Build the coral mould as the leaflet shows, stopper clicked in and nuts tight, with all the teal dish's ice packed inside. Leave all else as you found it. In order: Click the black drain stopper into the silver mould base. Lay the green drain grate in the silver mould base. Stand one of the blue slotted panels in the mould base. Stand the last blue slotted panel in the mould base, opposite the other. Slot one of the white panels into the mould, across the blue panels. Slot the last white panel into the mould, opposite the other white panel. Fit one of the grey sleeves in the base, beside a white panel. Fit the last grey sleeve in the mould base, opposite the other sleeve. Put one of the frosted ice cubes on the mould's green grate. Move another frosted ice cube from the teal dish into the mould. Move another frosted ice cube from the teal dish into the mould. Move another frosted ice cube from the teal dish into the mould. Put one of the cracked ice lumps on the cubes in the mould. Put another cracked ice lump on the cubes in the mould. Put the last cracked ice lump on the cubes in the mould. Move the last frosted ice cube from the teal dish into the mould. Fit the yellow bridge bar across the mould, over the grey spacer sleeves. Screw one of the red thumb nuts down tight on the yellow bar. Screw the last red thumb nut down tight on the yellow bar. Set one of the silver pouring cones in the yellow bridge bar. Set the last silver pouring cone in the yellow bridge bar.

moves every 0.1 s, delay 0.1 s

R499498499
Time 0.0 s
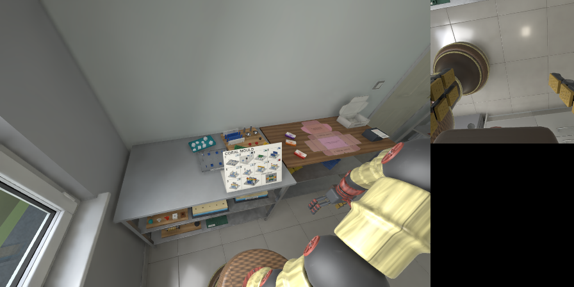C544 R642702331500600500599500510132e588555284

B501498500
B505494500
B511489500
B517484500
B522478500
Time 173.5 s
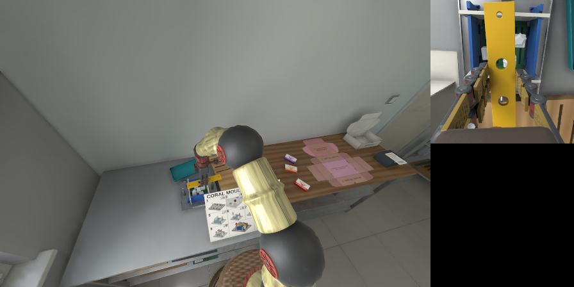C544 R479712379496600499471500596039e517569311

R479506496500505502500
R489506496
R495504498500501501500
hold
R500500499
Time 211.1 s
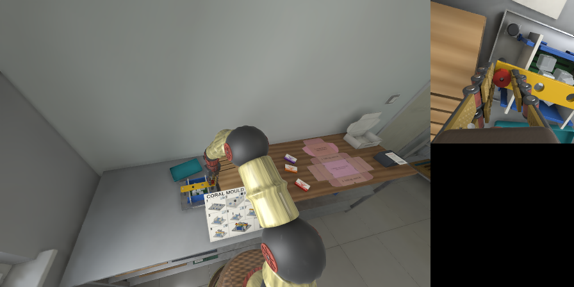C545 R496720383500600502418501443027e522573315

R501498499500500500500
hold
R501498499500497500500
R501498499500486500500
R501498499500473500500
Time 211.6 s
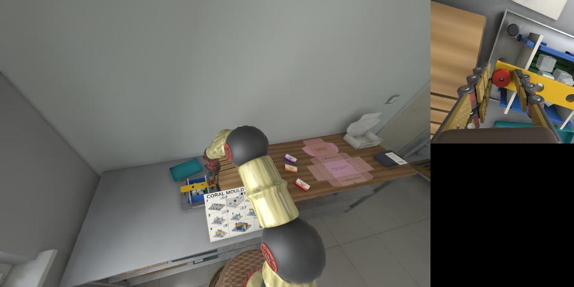C545 R496720383500600501420501440035e521573315

R501498499500459500500
R502498499500449500500
R502498499500445500500
R502498499500444500500
R501498500500444501500
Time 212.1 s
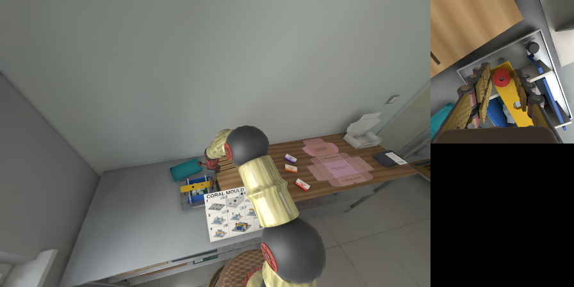C545 R496720383499600501491501400035e522573315

R501498500500444501500
R502499499501444500500
R502499499501445500500
R501498499500445500500
R501498500500444500500
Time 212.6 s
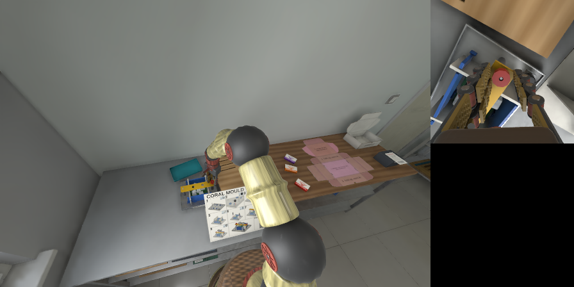C545 R496720383499600500581501441035e522573316

R501498500500444500500
R501498500500444500500
R500498499501444500500
R500499499501445500500
R501499499500445500500
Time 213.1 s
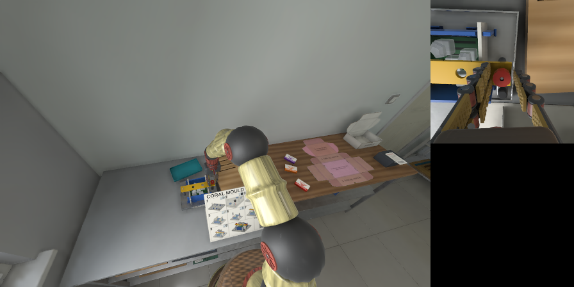C545 R496720383500600500592500539035e522573316

R501498499500444500500
R501498499500444500500
R501498499500444500500
R501498499501445500500
R501498498501445500500
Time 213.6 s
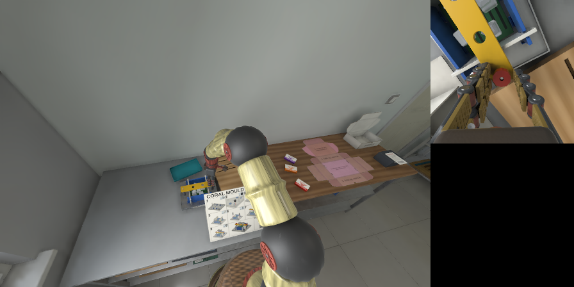C545 R496720384501600500513500599035e521573316

R501498498500444500500
R501499499500446500479
R501499499500454500500
R501498499500464500500
R501498499500479500500
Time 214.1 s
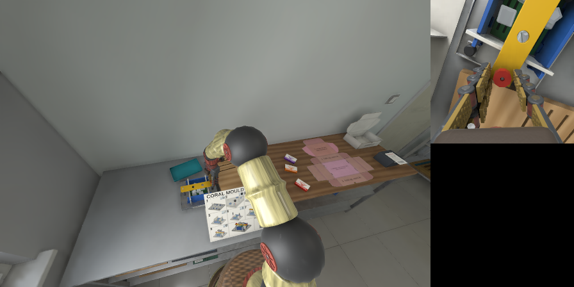C545 R495720383501600501425500566029e521573315

R501498499
hold
hold
hold
hold
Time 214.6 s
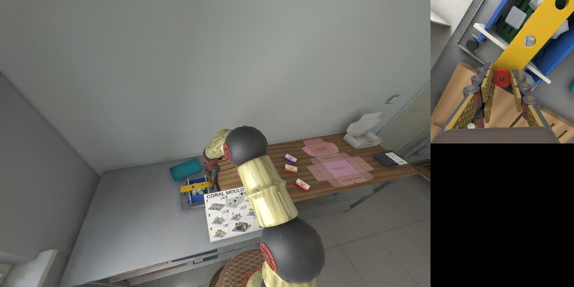C545 R495720383501600501421500561025e521573315

R501498499500514500500
R501498499500529500500
R501498499500541500500
R501498499500550500500
R501498499500554500500
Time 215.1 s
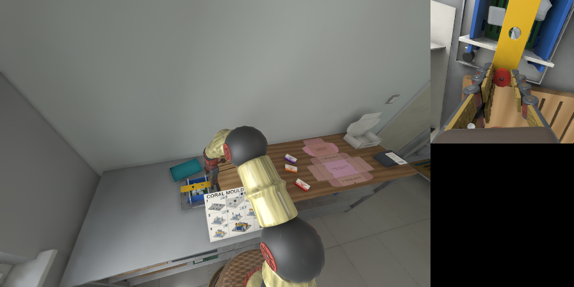C545 R495720383501600500456500590024e521573315

R501498499500555500500
R502498499500555500500
R502498499500555500500
R502498499500555500500
R502498499500555500500
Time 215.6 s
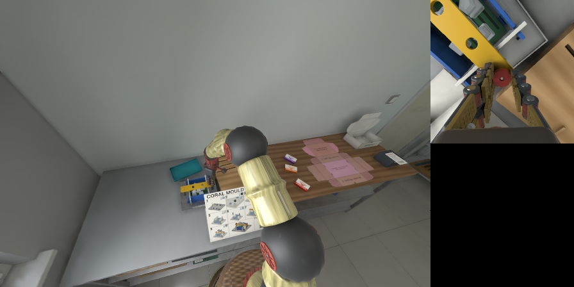C545 R496720384500600500553500585024e521573316

R502498499500555500500
R502498499500555500500
R502498498500555500500
R501498498500554500500
R501498498500546500500
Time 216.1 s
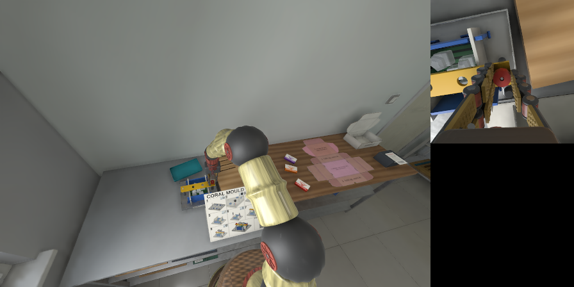C545 R496720383499600500600501499024e522573316

R501498498500537500500
R501498498500528500500
R501498498500522500500
R501498498500519500500
R501498498500519500500
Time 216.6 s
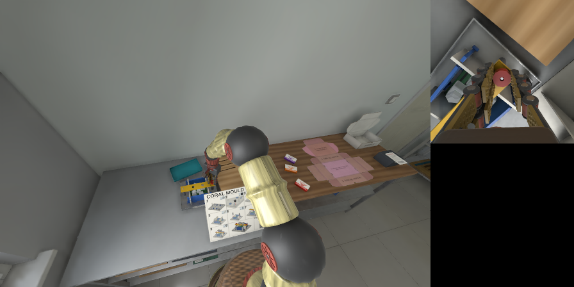C545 R496720383499600500583501445024e522573315

R501498498500519500500
R501498498500519500500
R501498498500519501500
R501498498500519501500
R501498498500515500500
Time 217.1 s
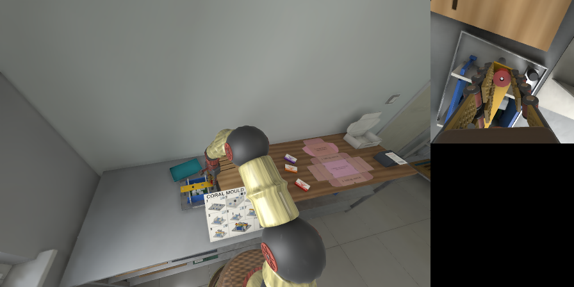C545 R496720383499600501560501420024e522573315

R501498498500510500500
R501498499500508500500
R501498499500507500500
R501498499500507500500
R501498499500508501500
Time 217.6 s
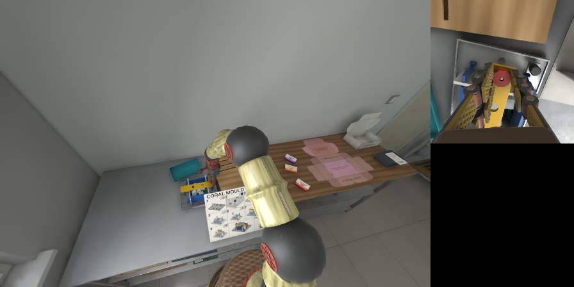C545 R496720383499600501547501412025e522573315

R501498499500508501500
R501498499500507500500
R501498499500506500500
R501498499500506500500
R501498499500507501500
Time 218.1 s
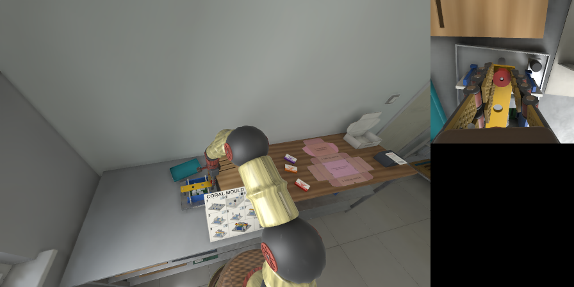C545 R496720383499600501536501407024e522573315

R501497499500508501500
R501497499500512500500
R501497499500517500500
R501498499500519501500
R502497499500519501500
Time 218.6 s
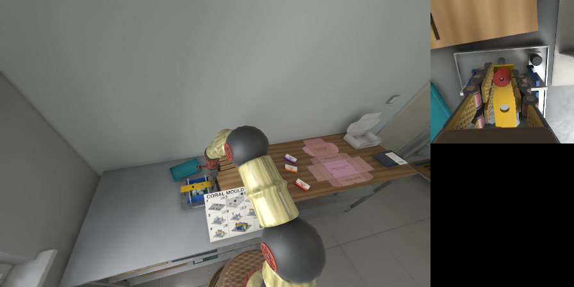C545 R496720383499600501515501401025e522573315

R502497499500515500500
R502497499500510500500
R502497499500507500500
R502497499500507500500
R502497499501507500500
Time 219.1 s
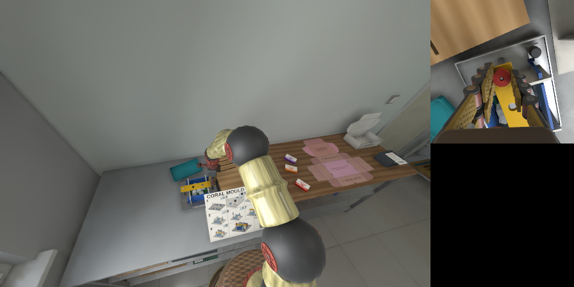C545 R496720383499600501495501400025e522573315

R502497499501508500500
R502497499500512500500
R502497499500517500500
R502497498500519500500
R502497498500519500500
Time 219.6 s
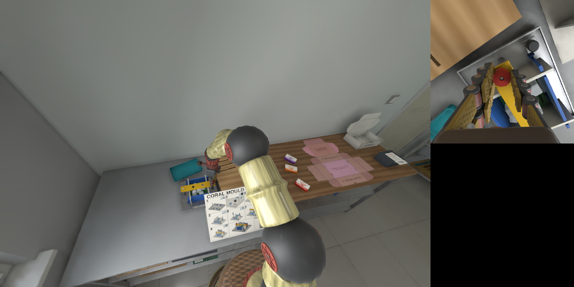C545 R496720383499600501474500403025e522573315

R502497498501515500500
R502497498501510500500
R502497498500507500500
R502497498500507500500
R502497498500507500500
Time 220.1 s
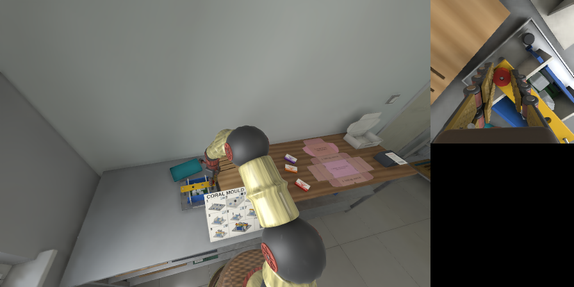C545 R496720383499600501455500411024e522573315

R502497498500508500500
R502497498500512500500
R502498498500516499500
R502498498500514499500
R502497497500510500500
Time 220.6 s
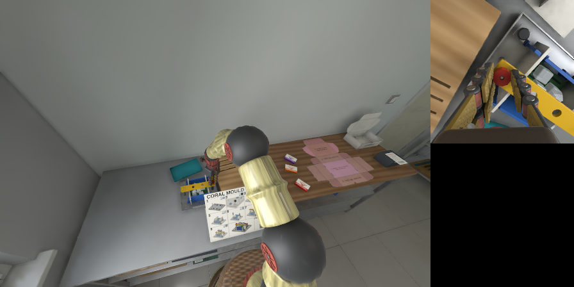C545 R496720383499600501438500422024e522573315

R502497497500507500500
R502497497500507500500
R502497497500507499500
R502497497500508499500
R502497497500512500500
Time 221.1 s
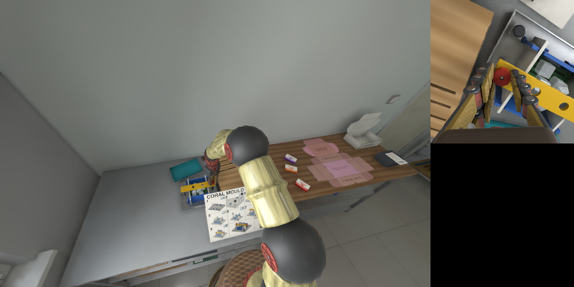C545 R496720383499600501428500430024e522573315

R502497497500516500500
R502498497500512499500
hold
R501498499500500500500
hold
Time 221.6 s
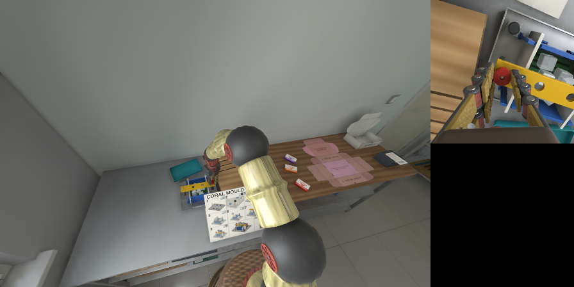C545 R496720383500600502419501442024e522573315

hold
hold
hold
R501498499500499500513
R501497499
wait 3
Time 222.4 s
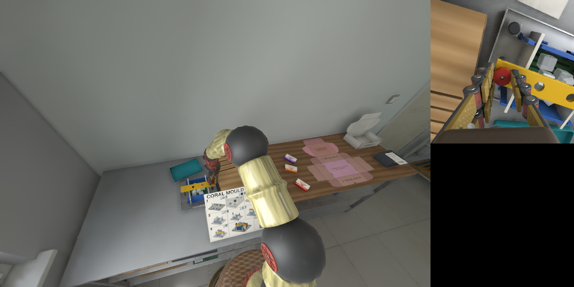C545 R495720384500600502419501441026e521573315

hold
hold
hold
R501494499
R501487499
R502479499
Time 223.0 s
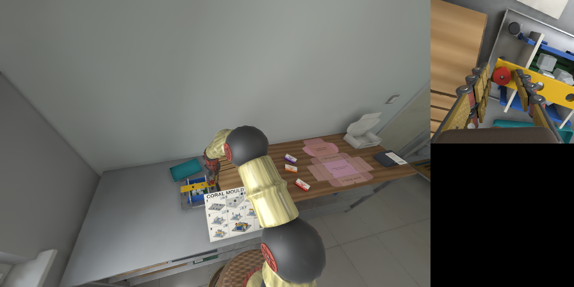C545 R495719384500600502419501441038e521572315

R505475499500497500506
R513481504500489500500
R522490510500480500500
R534498517500469500500
R544501522500460500500
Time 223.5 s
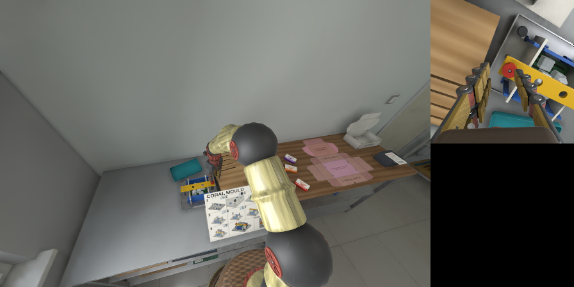C544 R500711386499600502430501429038e525568313

R550502524500455499500
R550504524500453499500
R550508522500452499500
R550511523501452499500
R550513524501453499500
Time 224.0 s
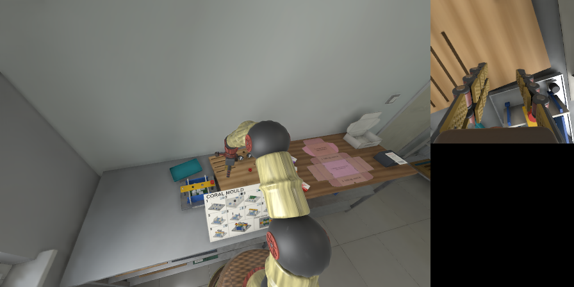C545 R525714399499600501503501400044e537573321

R550515524501453499500
R550517524500453499500
R549517523501453499500
R545516521501456500500
R540514519501461500500
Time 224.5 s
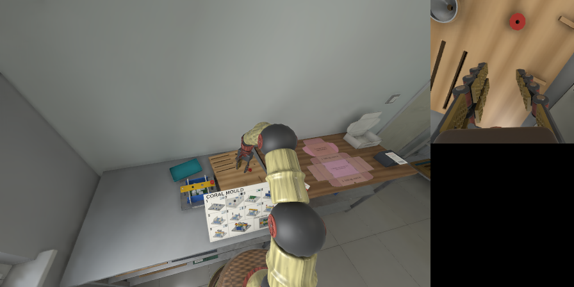C545 R551723412499600500578501438044e549584331

R531512515501470499500
R522510510501479499500
R512506505501487499500
R505503502501493499500
R501501500
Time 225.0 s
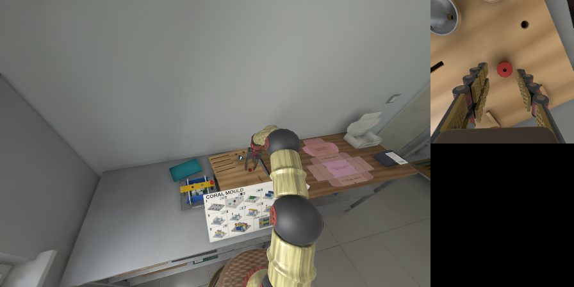C545 R566730419499600499599501483044e557593337

hold
hold
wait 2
R499498499
R498498499
hold
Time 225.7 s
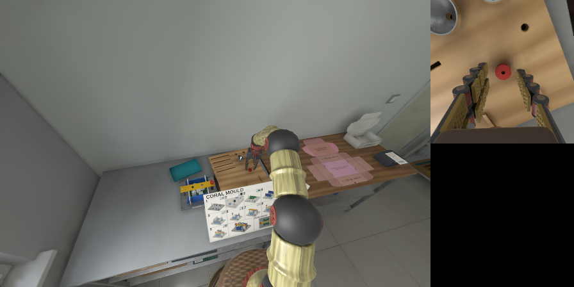C545 R566730419500600500599500485044e557594338

hold
hold
R501500499
R503503499
R502509499500501500500
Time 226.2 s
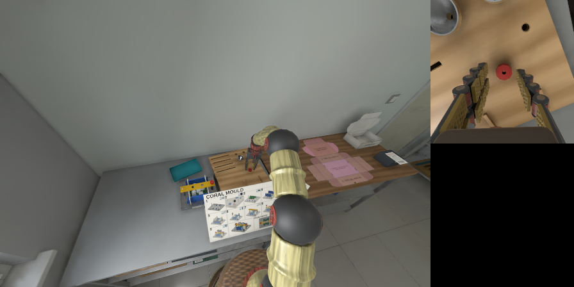C545 R566731420500600500599500485044e557594338

R501512499500501500472
R500510499
R500505499
R499501499
hold
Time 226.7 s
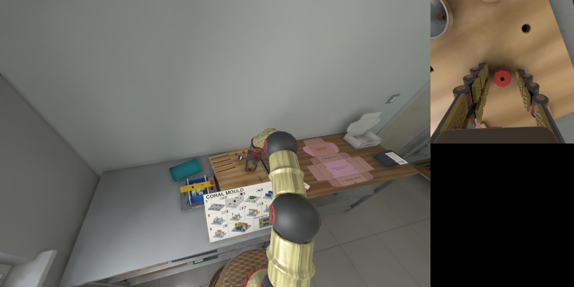C545 R567736420500600500599500484040e558597339

hold
hold
hold
hold
R500494499
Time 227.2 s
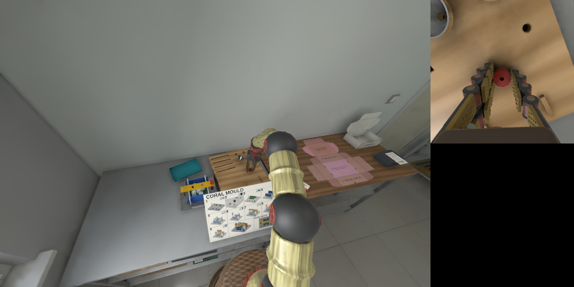C545 R566736420500600500599500484025e558598340

R498488498500498500500
R492474495500492500500
R483462491500485500500
R469453487500473500500
R456453481500462500500
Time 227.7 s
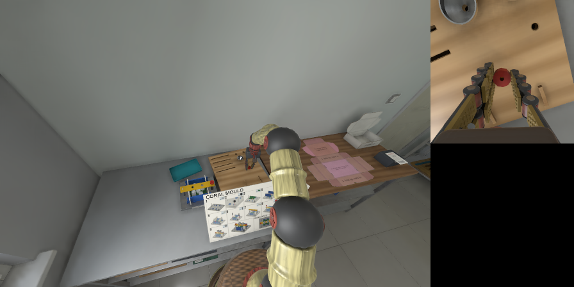C545 R561724417500600501600500501025e555590335

R449462479500455500500
R447475478499453500500
R447488478499452500500
R447496478499452501500
R447499478499452501500
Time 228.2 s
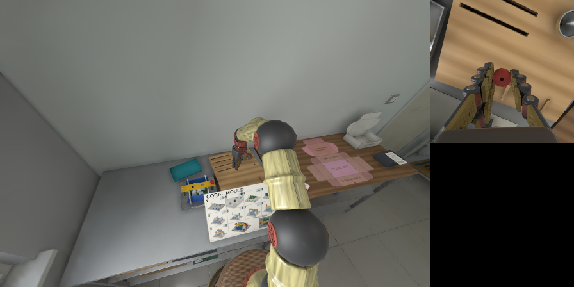C545 R535710407501600501566499575025e542575325

R448498478500453501500
R448498477500453501500
R449498477500452501500
R449499478500452501500
R449499478500453501500
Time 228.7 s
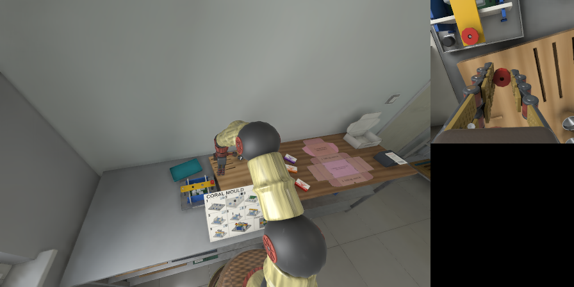C545 R507710396500600501484499599024e529572318

R449498478500453501500
R449498478500452501500
R449498478500452501500
R449498479500453501500
R449498479500453500500
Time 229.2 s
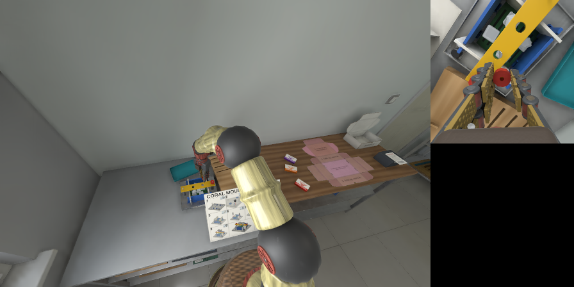C545 R479710384500600501414500550024e516571313

R450498479500453500500
R453499480499457501500
R459500482499462501500
R469503486500470501500
R479505490500479501500
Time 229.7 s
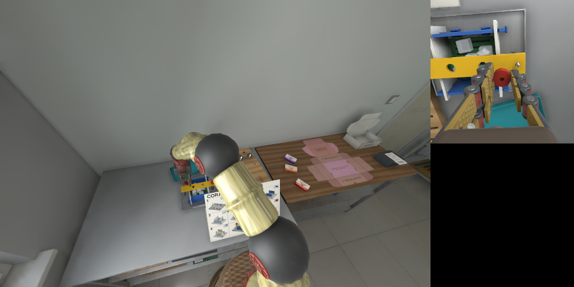C544 R454711374501600500403501475024e503573309

R489506494500488501500
R496506497500494501500
R499503498
R500501499
hold
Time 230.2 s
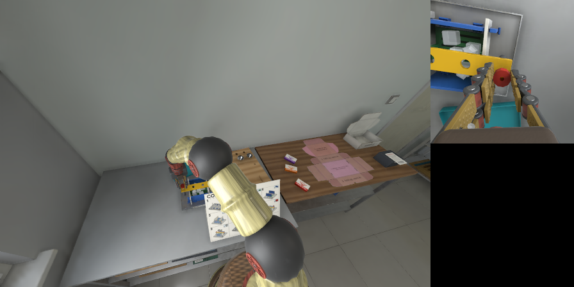C545 R449714372500600500409500459024e499576308

hold
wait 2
R502498499
R503498499
R503498499
hold
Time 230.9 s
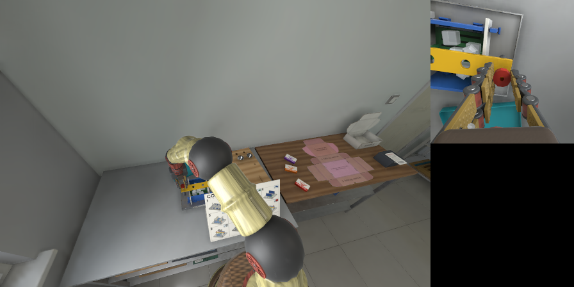C544 R449714373500600500409500459024e499576309

hold
hold
R501500498
R501502497
R501504497
R501504499
